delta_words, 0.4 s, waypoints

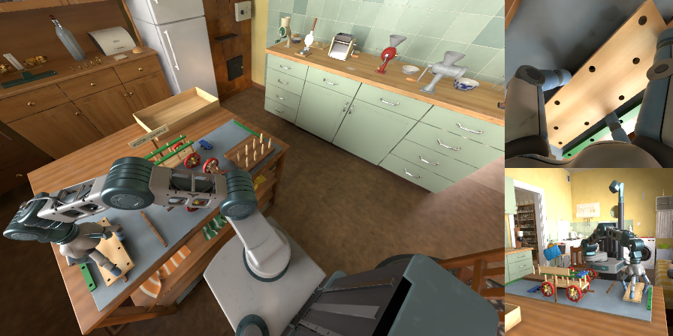R -542 673 154, 0 100 0, -67 0 -74, 80, tips 0 -49 157, 120 0 142, 0 50 157, -120 0 142. Base. Camera 1488, 0 79 62, 100 0 0

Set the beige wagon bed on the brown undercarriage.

R up 5 tipaway 0 close 15t500517496i491500507m500473493r509500507
